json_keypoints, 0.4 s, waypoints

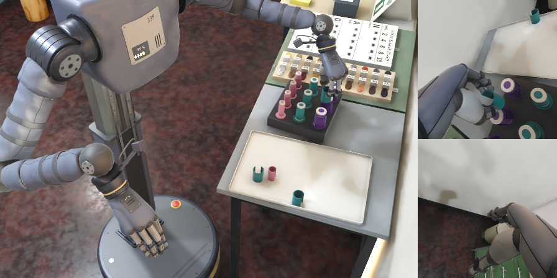R 405 -304 283, 0 0 -100, 100 0 0, 96, tips 15 -12 123, 21 106 124, 4 106 125, -13 107 122, -28 104 102. L 392 537 168, 0 0 -100, -91 42 0, 27, tips 14 -25 124, 25 -65 125, 5 -67 125, -10 -42 56, -22 -41 51. Base. Camera 946 -647 1234, -48 50 -72, 74 67 -3
{"right": {"points": [404.8, -304.4, 403.0, 346.7, -304.3, 283.0, 462.7, -304.3, 282.9], "thumb": [14.9, -12.0, 123.1], "index": [21.1, 105.6, 124.2], "middle": [3.9, 106.3, 125.3], "ring": [-12.5, 106.7, 121.6], "little": [-28.2, 104.3, 102.2]}, "left": {"points": [391.4, 536.6, 288.0, 370.6, 546.6, 168.0, 412.9, 527.0, 168.0], "thumb": [14.5, -24.6, 124.1], "index": [24.6, -65.2, 125.4], "middle": [5.4, -67.2, 124.6], "ring": [-10.2, -41.8, 56.4], "little": [-21.7, -41.3, 50.9]}, "base": [0.0, 0.0, 0.000]}

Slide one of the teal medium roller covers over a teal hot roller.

{"right": {"points": [404.8, -304.5, 402.7, 346.8, -304.5, 282.8, 462.8, -304.5, 282.7]}, "left": {"points": [315.7, 603.7, 286.9, 300.5, 608.6, 166.9, 331.1, 599.1, 166.9], "thumb": [18.0, -55.3, 113.1], "index": [21.6, -48.5, 119.5], "middle": [5.4, -53.4, 118.9], "ring": [-10.5, -41.8, 56.6], "little": [-21.3, -41.4, 50.7]}}
